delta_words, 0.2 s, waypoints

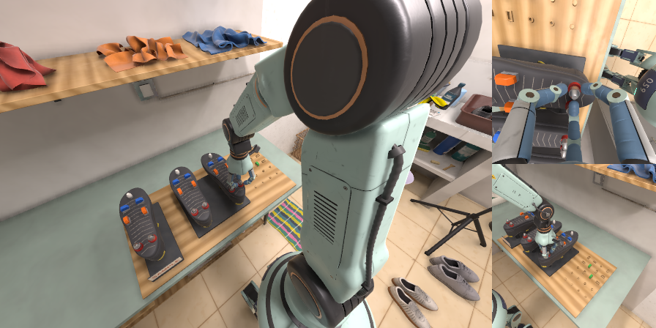R -24 532 385, -1 100 0, 27 0 -96, 26, tips 0 -20 147, 18 10 147, -19 11 147. Base. Camera 714, 0 75 67, 100 0 0

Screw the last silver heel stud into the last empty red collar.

R down 3 tipaway 0 close 9t500505500i495498500m505498500 B500500500
